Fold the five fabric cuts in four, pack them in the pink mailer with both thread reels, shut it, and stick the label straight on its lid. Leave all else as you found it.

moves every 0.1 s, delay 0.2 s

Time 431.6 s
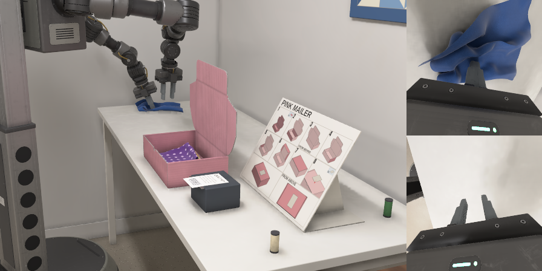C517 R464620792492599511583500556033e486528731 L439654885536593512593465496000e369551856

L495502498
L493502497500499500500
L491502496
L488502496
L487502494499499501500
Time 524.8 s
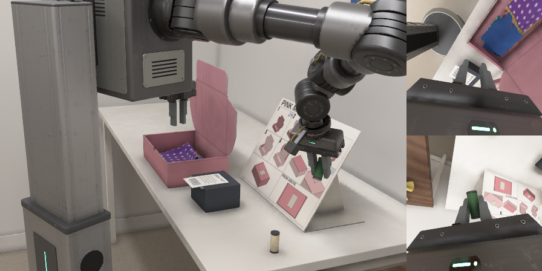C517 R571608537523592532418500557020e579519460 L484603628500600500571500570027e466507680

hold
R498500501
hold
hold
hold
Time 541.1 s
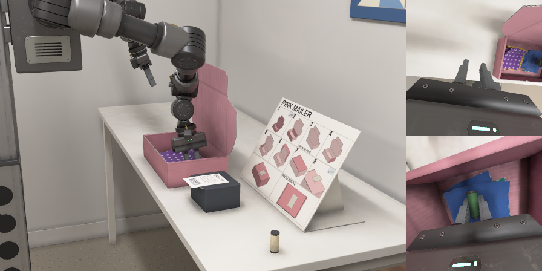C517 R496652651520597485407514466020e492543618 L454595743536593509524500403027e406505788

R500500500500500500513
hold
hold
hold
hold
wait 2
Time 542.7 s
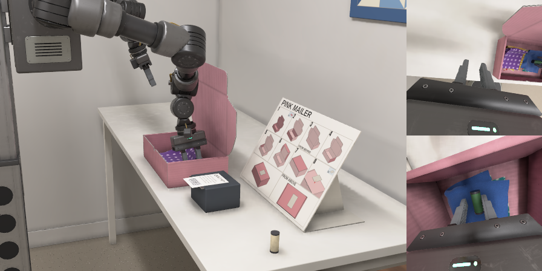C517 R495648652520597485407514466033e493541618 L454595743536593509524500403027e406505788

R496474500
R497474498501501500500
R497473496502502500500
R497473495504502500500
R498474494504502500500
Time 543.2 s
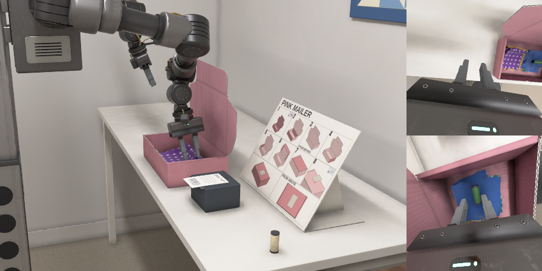C517 R494637652520597486407514467033e496532616 L454595743536593509524500403027e406505788

R499476493505503501500
R500480493504503501500
R499487494503502501500
R500493497502501500500
R500497498
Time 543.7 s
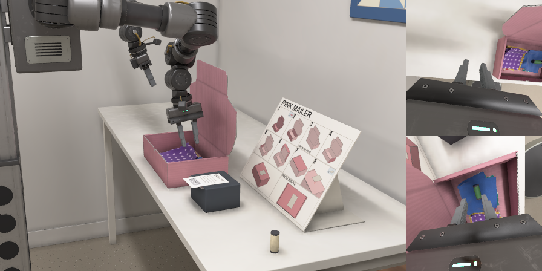C517 R493625649519598493405516472033e501525608 L454595743536593509524500403027e406505788

hold
hold
hold
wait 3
R499501500
hold
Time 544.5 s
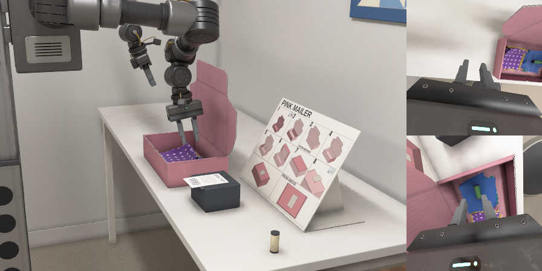C517 R493624649519598494405517473033e501524607 L454595743536593509524500403027e406505788

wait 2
R500499498500501500528
R500498496
R500497492501503500500
R500496489502504499500
R501494485503506499500
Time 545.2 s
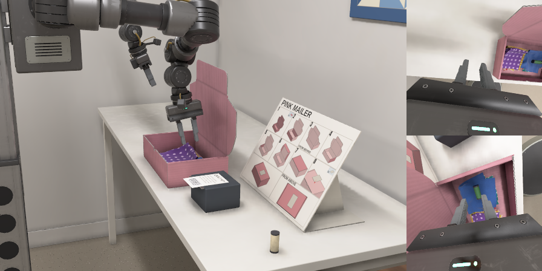C517 R493624647519598494405517475047e501524605 L454595743536593509524500403027e406505788

R501493481503507499500
R501492477504509499500
R501491474505510499500
R501490470506511499500
R502489466506513498500
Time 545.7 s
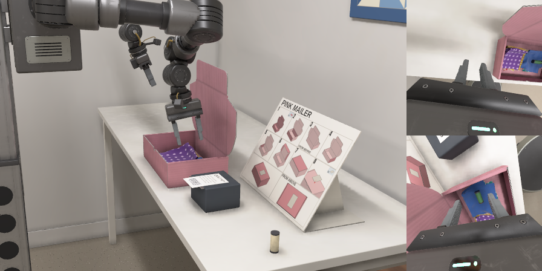C517 R493620639520598497403520487061e504522593 L454595743536593509524500403027e406505788

R503489463507514498500
R503490460508515498500e501491449
R504492459508516498500e498494446
R505493459509516498500e492497442
R505495460509516498500
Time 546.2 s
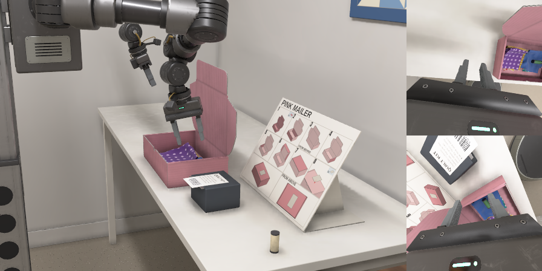C517 R494615621523597504403523513061e505519570 L454595743536593509524500403027e406505788

R505497461509516497500
R506500462510515497500
R507501463511515498500
R508502463511515498500
R508502463512515497500
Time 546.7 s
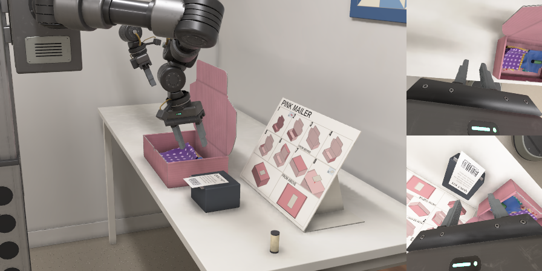C517 R497614601530595512412522542061e496521537 L454595743536593509524500403027e406505788

R509503463513515497500
R510504464513515497500
R511504465512515497500
R511505465512514497500
R512505465512514496500
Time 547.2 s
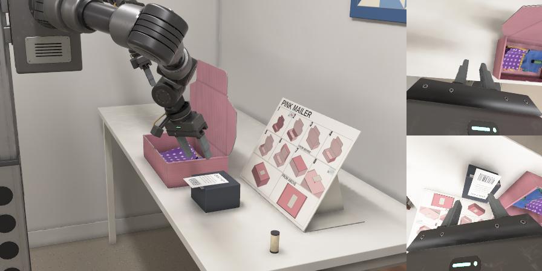C517 R502616581539589523429513570061e472524508 L454595743536593509524500403027e406505788

R512506465512514496500
R512506466511514496500
R513507466510514495500
R513508467508513495500
R514510466507513495500
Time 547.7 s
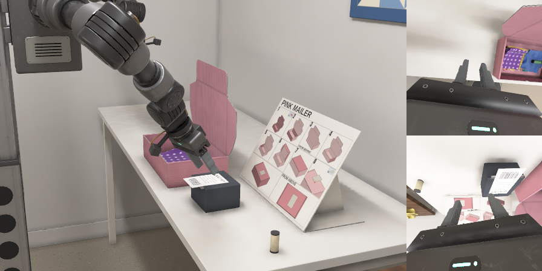C517 R507618566550582528447503585061e456522496 L454595743537593509524500403027e406505788

R517513467506514494500
R520516467505514492500
R523518468504515491500e511515508
R524520469502515490500e517517512
R525521471501515490500e517523514
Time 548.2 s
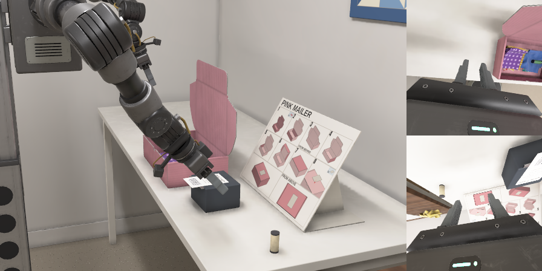C517 R516624549564573523469498595061e454525496 L454595743536593509524500403027e406505788

R525521474501514490500e517526516
R523521477500513491500
R521518481500511491500
R517516484500510493500
R515514486500509494500
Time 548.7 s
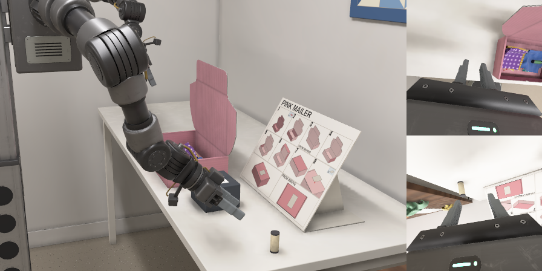C517 R529635534580560506493499600061e462537503 L454595743536593509524500403027e406505788

R513512489499507495500
R509509492499505496500
R506506495500504497500
R504504496500503499500
hold
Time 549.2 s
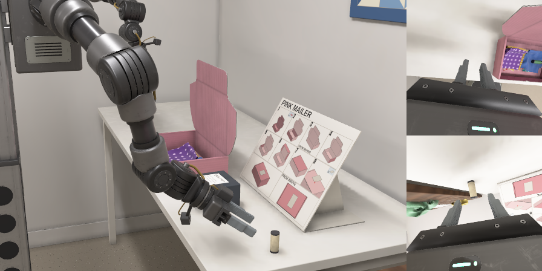C517 R534641529585553497504500600061e465545508 L454595743536593509524500403027e406505788

hold
hold
R502502500
R505504500
R510506500
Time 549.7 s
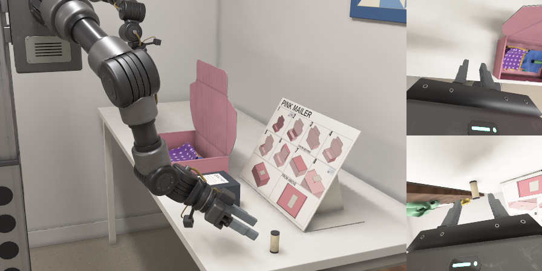C517 R535641528585553496505500600061e465545509 L454595743536593509524500403027e406505788

R514508499
R517510500
R518511500
R518511500
R517511499
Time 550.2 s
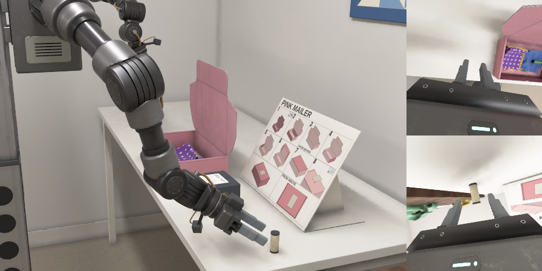C517 R542646528585553496505500600061e468549513 L454595743536593509524500403027e406505788

R517511499
R515510499
R512507500
R507505500
R504502500
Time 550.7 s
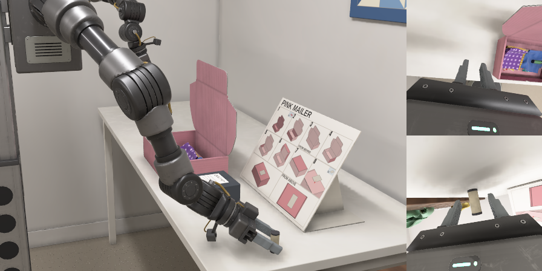C517 R550651528585553496505500600061e470555519 L454595743536593509524500403027e406505788

hold
hold
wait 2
R500500500500500499496
hold
R499500500500500500500
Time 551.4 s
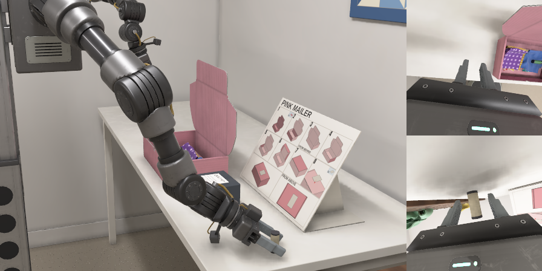C517 R551651528585553496505500600061e470556520 L454595743536593509524500403027e406505788

hold
R500499500500500500496
hold
R500500500500500500496
hold
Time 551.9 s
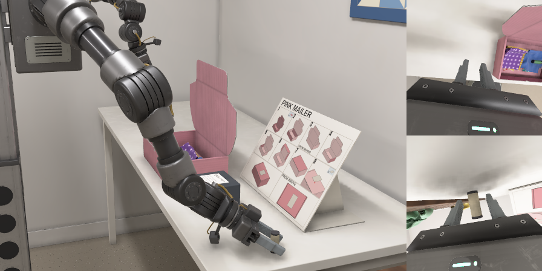C517 R551651528585553496505500600053e470556520 L454595743536593509524500403027e406505788

R500500500500500500496
hold
R500500500500500500496
hold
R500500500500500500496
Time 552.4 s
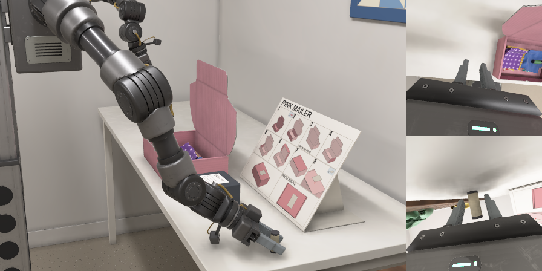C517 R551651528585553495505500600041e470556520 L454595743536593509524500403027e406505788

hold
R500500501500500500496
hold
R500499500500500500496
hold
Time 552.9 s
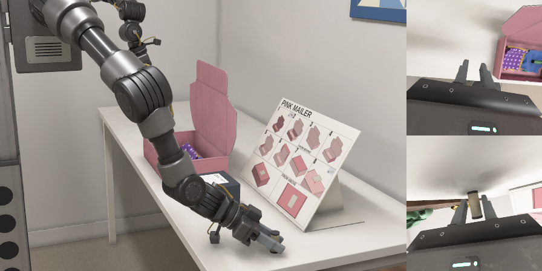C517 R551651528585553495505500600033e470556520 L454595743536593509524500403027e406505788

R500500500500500500496
hold
R500500500500500500496
hold
R500500500500500500496
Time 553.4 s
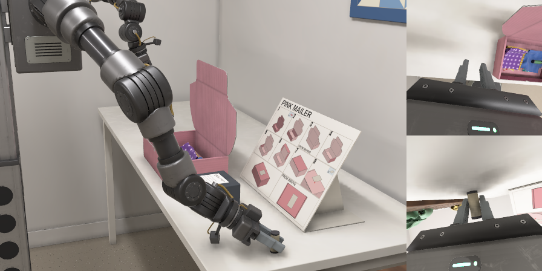C517 R551651528585553495505500600021e470556520 L454595743536593509524500403027e406505788

hold
R499500500500500500496
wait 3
R500499500
R499497500
R499495500
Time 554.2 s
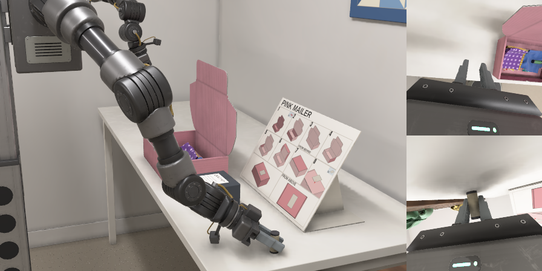C517 R551651528585553495505500600020e470556520 L454595743536593509524500403027e406505788

R498493500500500501500
R496490500500499501500
R495487500500499501500e501484491
R494485500500499502500
R493484501500499502500
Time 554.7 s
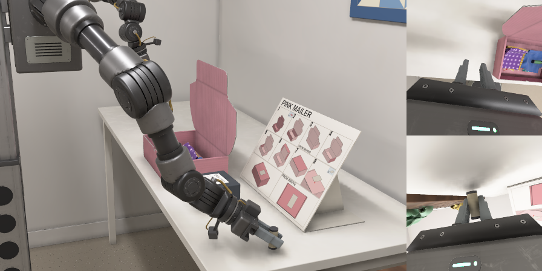C517 R549647528584554496505500600020e470551516 L454595743536593509524500403027e406505788

R491483502500498503500
R490481503500497503500
R488480504500497503500
R486480506500496504500
R483479509500494505500
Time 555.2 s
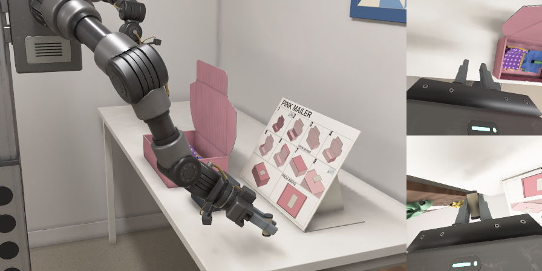C517 R544638529581558499501501600020e468541509 L454595743536593509524500403027e406505788

R480478512499492506500
R476478517499491507500
R472477521499489509500
R470477526498487510500
R469478529498486510500
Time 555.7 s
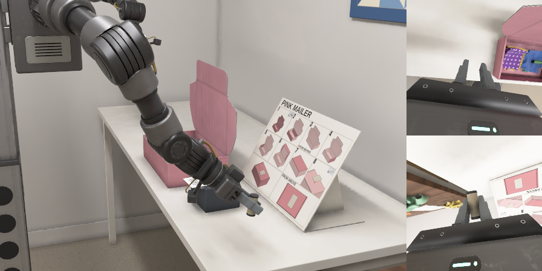C517 R534628536574567508488502599020e461529500 L454595743536593509524500403027e406505788

R469480532498485510500
R470482533498485510500
R473485533498486509500
R475488533498486509500
R478491532497487508500
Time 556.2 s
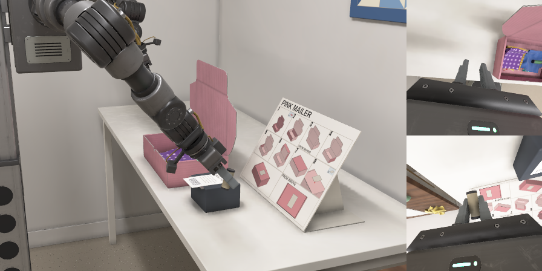C517 R519618551559578521464501593020e454521495 L454595743536593509524500403027e406505788

R480492533497488507500
R481493535495488506500
R480494536493487506500
R481494537492487505500e530502519
R481495538491487504500e537501525
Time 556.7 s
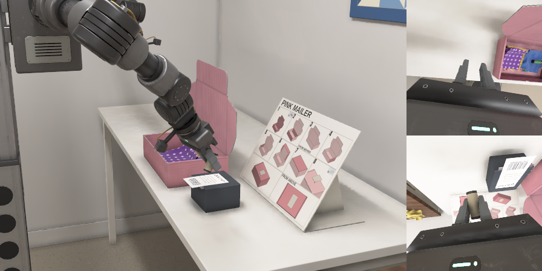C517 R509614568544586527444503583020e459521498 L454595743536593509524500403027e406505788

R482495539490487503500e544500532
R482496539489487502500
R484496539489487502500
R485496541488486502500
R486497541488486502500
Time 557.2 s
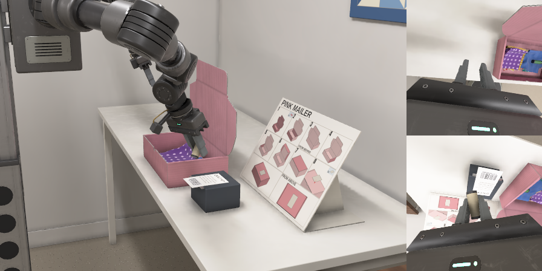C517 R500611587534592521427512567020e480521515 L454595743536593509524500403027e406504788

R487498541489486501500
R488498541490487501500e539491578
R490499540490487501500
R492500541491487501500
R492501542492486502500e515490568
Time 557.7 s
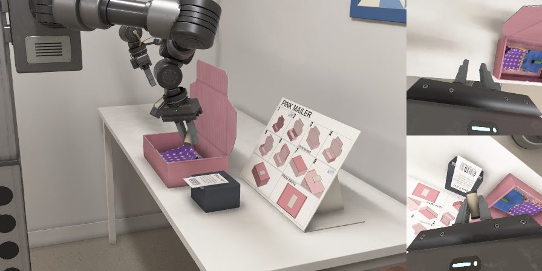C517 R494610607529595511413521545020e501518551 L454595743536593509524500403027e406505788

R493503544492486502500e511487569
R493504545493486502500e505490564
R493506547493486502500
R493506547493486501500
R494508546494486501500
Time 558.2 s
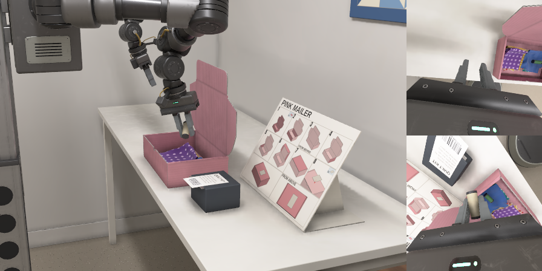C517 R490612632524597504404523517020e506515584 L454595743536593509524500403027e406505788

R494510545494486501500
R494511542494486502500
R495512539494487502500
R497513534494488501500
R497515529494488501500
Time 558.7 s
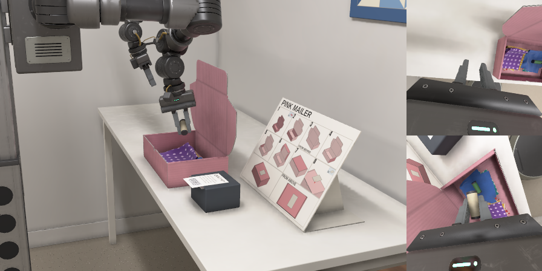C517 R488618653521598498402520492020e501519608 L454595743536593509524500403027e406505788

R499517523494489501500
R502520518494490501500
R505526514494491501500
R508531511494492501500
R508533508495494501500
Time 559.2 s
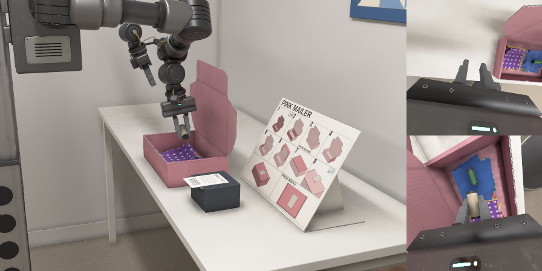C517 R488627663520598491405517474020e494525623 L454595743536593509524500403027e406505788

R507531506496495501500
R504527503
R502524502499499499500
R501521501499500499500
R502518501
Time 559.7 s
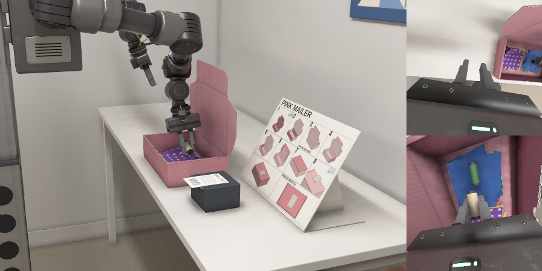C517 R491642665519597486407513466020e488536629 L454595743536593509524500403027e406505788

R501516500
R501514500e495515499
R500511500e496516497
R500508500e497513497
R500506499e498510498
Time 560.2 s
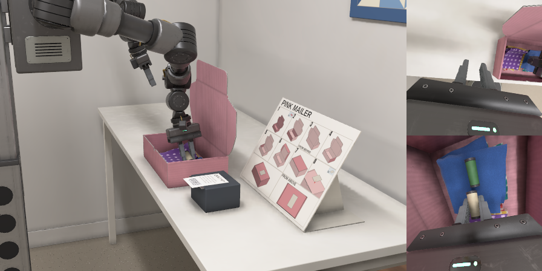C517 R491649666519597485407513466020e485543630 L454595743536593509524500403027e406504788

R500504499e499508497
hold
hold
hold
R500500501499500500513
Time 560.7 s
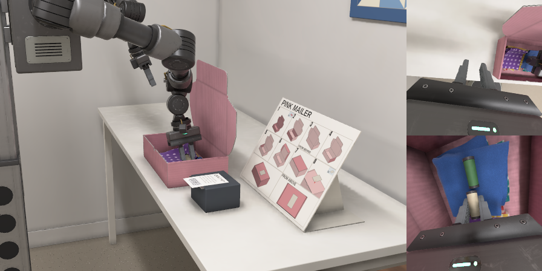C517 R492651666519597485407514466020e484546629 L454595743536593509524500403027e406505788

hold
hold
R500500499
hold
hold
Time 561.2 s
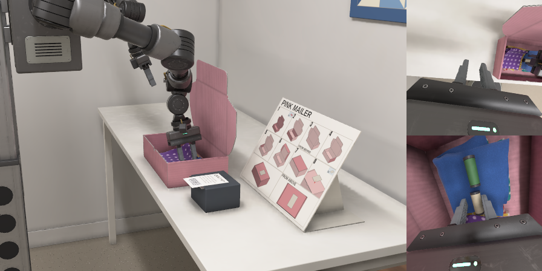C517 R491651666519597484407513466033e484546630 L454595743536593509524500403027e406505788

hold
hold
hold
hold
hold
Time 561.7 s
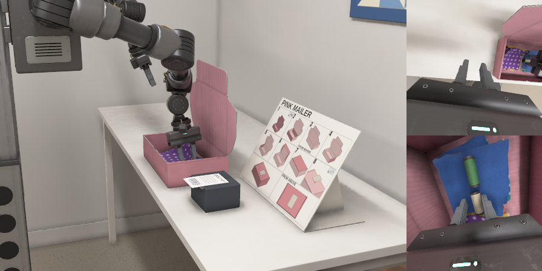C517 R492651666519597484407513466033e484546630 L454595743536593509524500403027e406505788

hold
R500498500
R499495501
R498490502
R496483503
R495477503
R494473502
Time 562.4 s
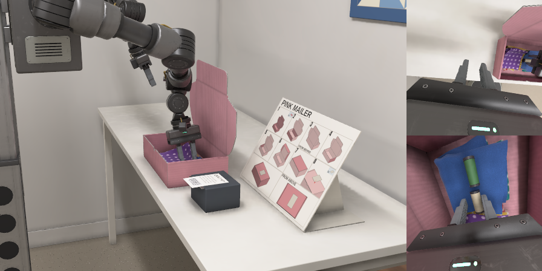C517 R491649666519597484407513466033e485544630 L454595743536593509524500403027e406505788

R494471501501501499500
R494471498502503499500e510475497
R494471496504505499500e512473494
R494471494505506499500e513473490
R493471492506507499500e513472488
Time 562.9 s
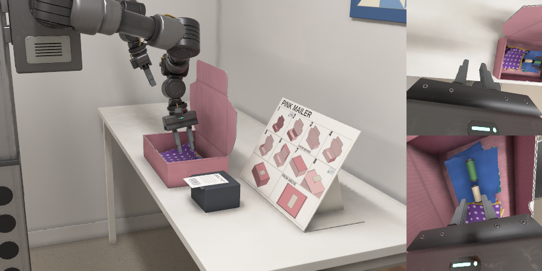C517 R488635667521597486406515469033e490533628 L454595743536593509524500403027e406505788

R493472490507509499500e513471486
R494474488508510499500e512469486
R494476488508510499500e511472485
R495481489507508499500e508479487
R497488492505506500500e506491488
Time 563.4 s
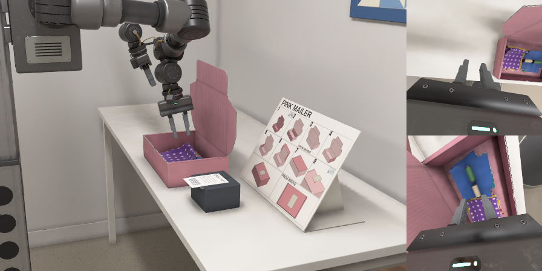C517 R485621662522598496403521484033e496519621 L454595743536593509524500403027e406505788

R499493495503504500500
hold
hold
hold
hold
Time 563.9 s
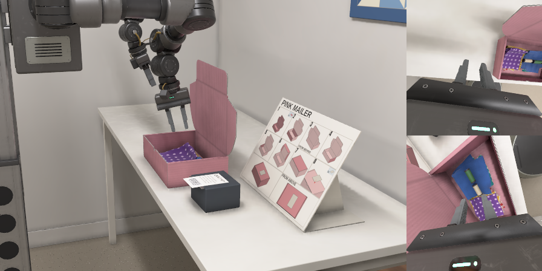C517 R484616659522597500403522494033e498516618 L454595743536593509524500403027e406505788

R499500500500500500494
R499499499500501500500 L500500500500501500500
R500498498501502500500 L501500500
R500496497502503500500 L501500501500502499500
R500495496502504500500 L501500501500502499500
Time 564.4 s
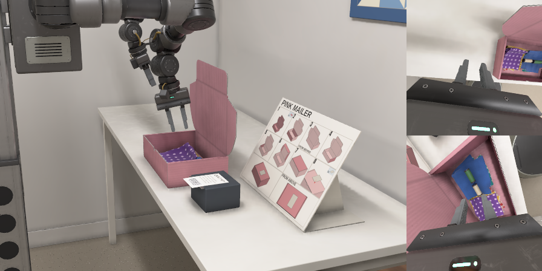C517 R484616659522598500403522495027e498516618 L454595743537593509523500403027e405505788

R500494495503505500500 L501499502500503499500
R501493495503506501500 L502499502500504499500
R501493494504507501500 L503500502500504499500
R501491493504509501500 L503500502500505498500
R500490492505510501500 L503500503501505498500
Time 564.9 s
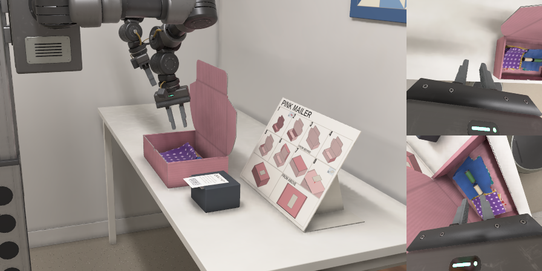C517 R484613657522598503402521505027e500514613 L455595744539592507518499402027e402506790

R500488491506511501500 L503500503500506498500
R500488490506512502500 L504500503500507498500
R501487489506513502500 L505500503500507498500
R501486489507514502500 L505500503500508497500
R501484489507515503500 L506500503500509497500
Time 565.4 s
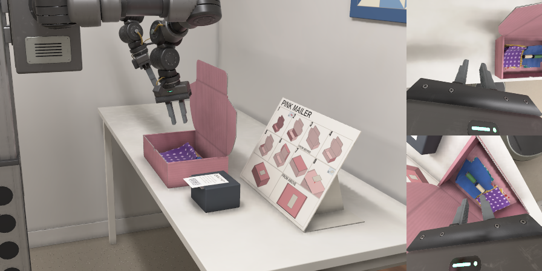C517 R484607652520598509405518526027e502511604 L457595746542591503508499400027e396508792

R501483489508516503500 L506500504500509497500
R501483490508517503500 L506500503499509497500
R501484490507517503500 L506500503499509496500
R501483491507517504500 L507500503499509496500
R501483492507517504500 L507500503500509496500
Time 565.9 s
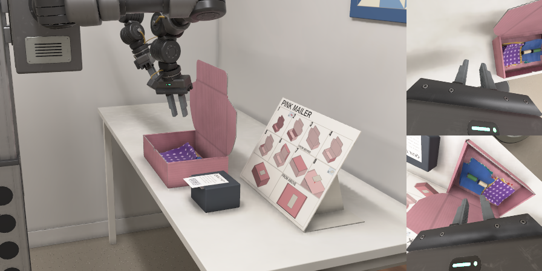C517 R485600648520597516414509550027e505507593 L460595747546589496494499400027e389511794

R501484493506517504500 L507500502499509497500
R501484494506517504500e500486485 L507500502499509497500
R502483496506517505500 L507500502499509496500
R502483496506517505500 L506501502499509496500
R503483497507516506500 L506501501499509496500
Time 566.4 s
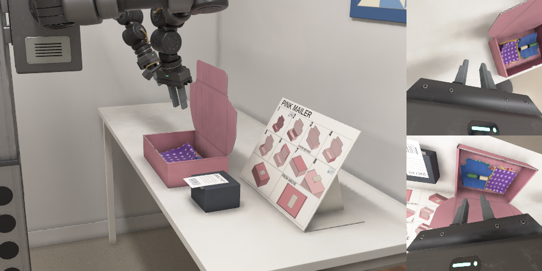C517 R485592644518596521433497574027e505501584 L463595748550586488478499402027e384514795

R504483497507516506500 L507500501499510497500
R506483497507516507500 L507500500499509497500
R507483498507516507500 L507501500499509497500
R507483498507517507500 L507501500499509496500
R508483499508517507500 L507500501499509496500
